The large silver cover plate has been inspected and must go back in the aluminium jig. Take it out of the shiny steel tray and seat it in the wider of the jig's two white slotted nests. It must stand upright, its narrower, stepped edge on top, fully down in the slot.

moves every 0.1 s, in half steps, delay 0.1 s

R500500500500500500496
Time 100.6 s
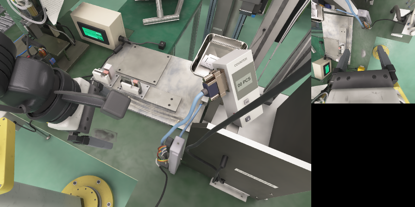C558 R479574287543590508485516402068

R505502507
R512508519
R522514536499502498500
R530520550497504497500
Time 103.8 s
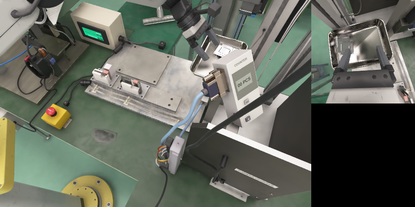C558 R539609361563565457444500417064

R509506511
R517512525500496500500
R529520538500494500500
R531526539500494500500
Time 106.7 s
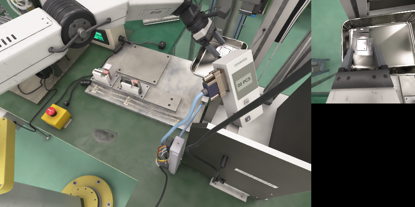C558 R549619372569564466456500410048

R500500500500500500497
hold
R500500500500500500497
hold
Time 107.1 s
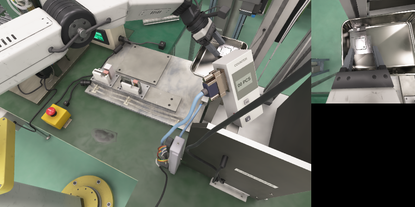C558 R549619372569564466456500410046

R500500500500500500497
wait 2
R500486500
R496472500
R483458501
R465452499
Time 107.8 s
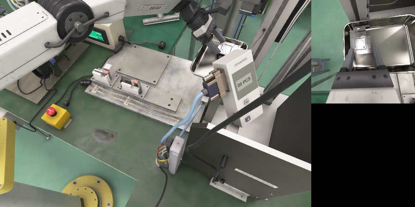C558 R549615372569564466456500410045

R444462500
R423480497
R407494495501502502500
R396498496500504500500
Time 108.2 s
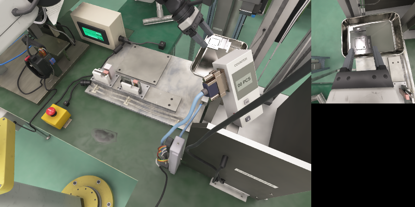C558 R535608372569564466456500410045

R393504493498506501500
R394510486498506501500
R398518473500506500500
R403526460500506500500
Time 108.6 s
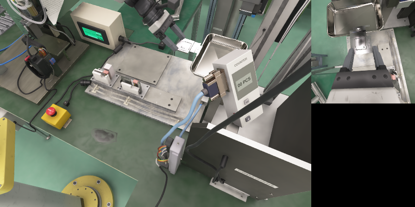C558 R513609369568564464453500412045

R412534450501506502500
R420540443499506503500
R429546434498506501500
R437552427500506500500
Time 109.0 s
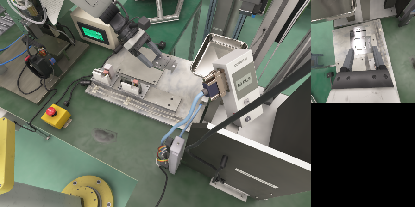C558 R494617358566564461449500414045

R444554424500506500500
R451556423
R454558422500506500500
R455562423
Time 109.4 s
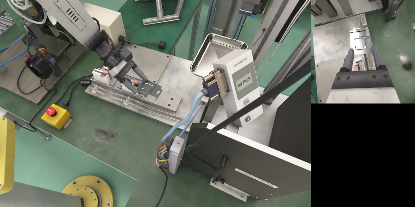C558 R482629342565564459446500416045

R459568428500506500500
R462572436
R470568450501504502500
R478560464
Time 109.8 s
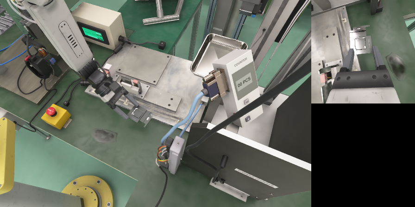C558 R474644327563564457443500418045

R486550478500502500500
R492540486
R495532493
R498524496
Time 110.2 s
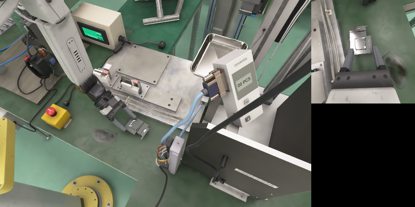C558 R471654322563564456442500418045

R499518498
R500512500
hold
hold
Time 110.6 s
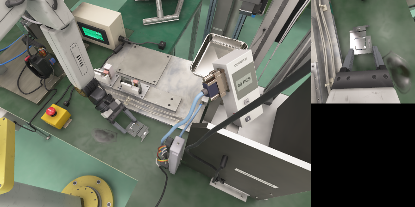C558 R471657322562564456442500418045

R500500500
hold
R500500500500500500523
hold
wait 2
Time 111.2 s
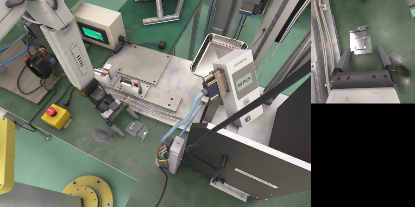C558 R471657322562564456442500418068

R500500500500502500500
R503494501503514501500
R504488500507532501500
R509488501512550502500
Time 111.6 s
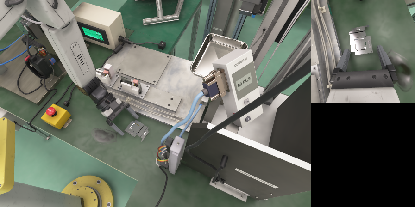C558 R471657322560565454439500421068

R513492499516564502500
R513496501519572503500
R513498501519574503500
R514500503519574503500
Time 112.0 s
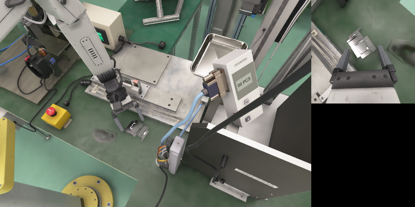C558 R474655322531573439408507461068

R514500503517572504500
R513500501517572504500
R513502501519572503500
R513502501519570503500
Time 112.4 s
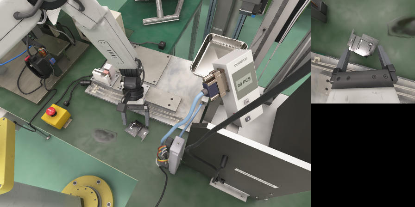C558 R477655322500580440401507509068

R513502501517564504500
R512504502512548504500
R509504501507530501500
R506504500
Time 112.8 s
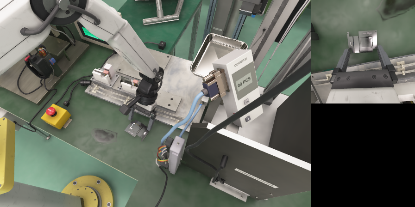C558 R479655323474586456415501552068

R502502499
R500500500500500500500
hold
R500500500
R499502498
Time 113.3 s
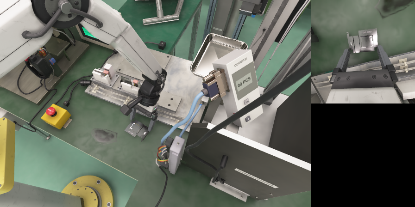C558 R480656323471587459418500557068

R499506498
R499508498
R500508500
R500506500
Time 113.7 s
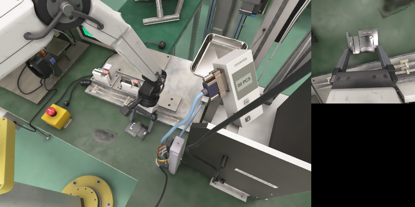C558 R480657323471587459418500557068

R500506500500500500497
hold
R500500500500500500497
hold
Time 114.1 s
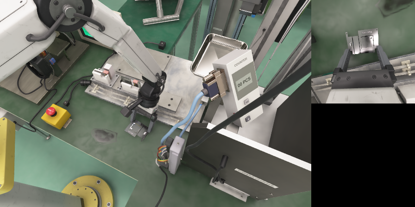C558 R480658323471587459418500557065

R500500500500500500497
hold
R500500500500500500497
hold
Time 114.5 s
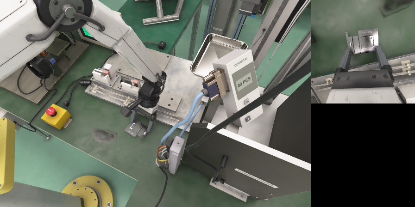C558 R480658323471587459418500557060

R500500500500500500497
hold
R500498500500500500497
R500486500
R499470503503500497500
R496454510515494485500
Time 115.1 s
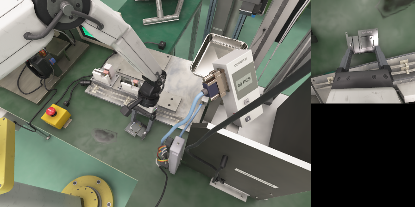C558 R480657323471587459418500557057

R494444518530490472500
R495444524540488466500
R492450527544488464500
R492456532547488463500
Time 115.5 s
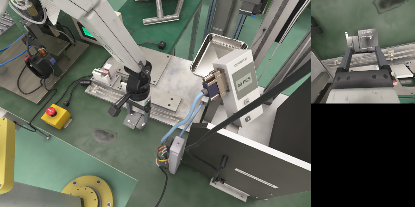C558 R479646326490596476415504552057

R490458534550490464500
R489462537550492468500
R490464539550492470500
R490464543554492473500
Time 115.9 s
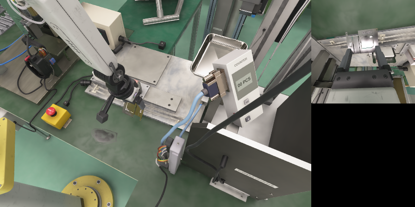C558 R477637333516598511413509548057

R487466547556492474500
R487468547557494476500
R487468547558496478500
R487470551557494481500
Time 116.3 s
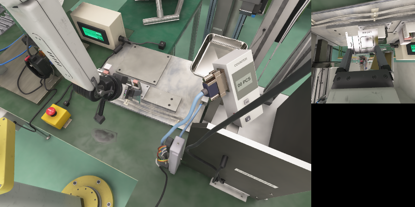C558 R474629344533578554412506547057

R486474554554492484500
R489480546538492488500
R490488534521494493500
R493494520509496496500
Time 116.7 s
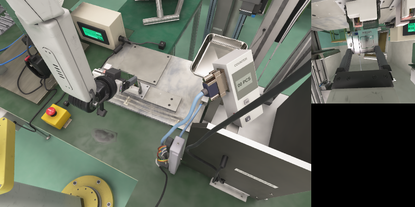C558 R471624354537552577410500543057

hold
hold
hold
R503504501
R503510501
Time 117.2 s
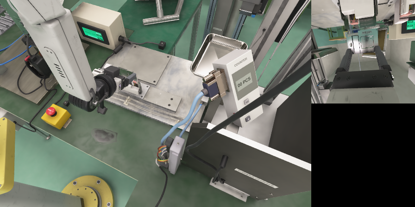C558 R471623356536550579409500542057

R503518501500498500500
R503524501
R501528502
R501528502
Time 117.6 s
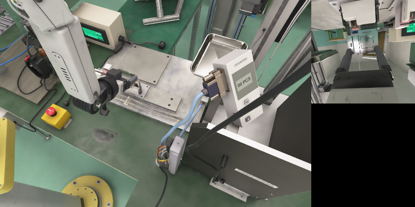C558 R471627356536550579409500541057

R501524502
R500520500
R500514500
R500508500
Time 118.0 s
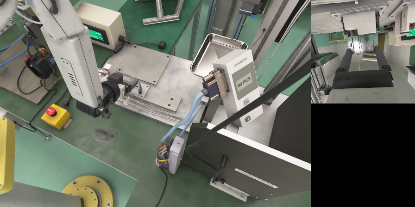C558 R471632356536550579409500541057

R500504500
hold
hold
R500500500500500500511
hold
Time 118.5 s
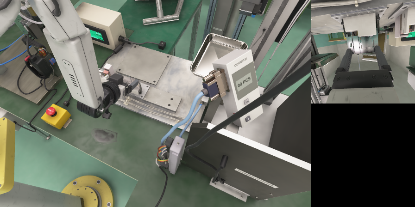C558 R471633356536550579409500541057

hold
hold
R498496496
R497490493
R494478485
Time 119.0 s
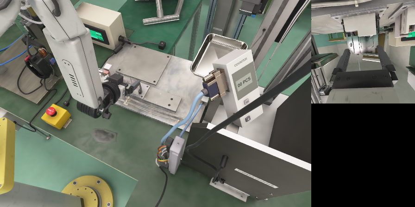C558 R471633356536550579409500541068

R489464479
R487448475
R489432474
R491434478
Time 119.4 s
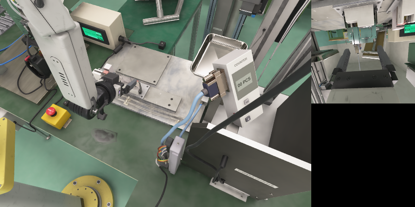C558 R469625352536550579409500541068

R492452486
R497474493
R499490498
hold
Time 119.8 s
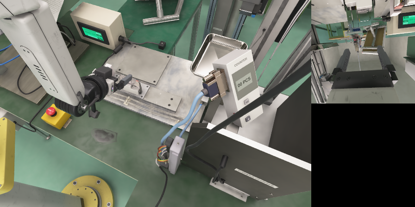C558 R468615348536550579409500541068

hold
hold
hold
hold
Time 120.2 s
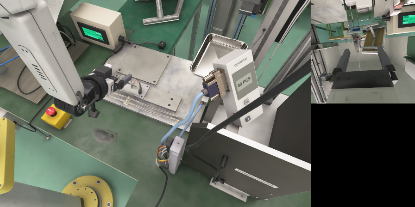C558 R468614348536550579409500541068

hold
hold
hold
hold
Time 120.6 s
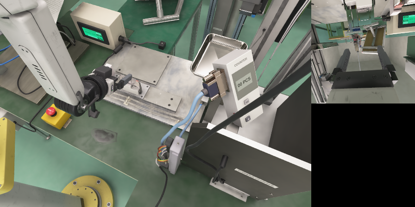C558 R468614348536550579409500541068

done
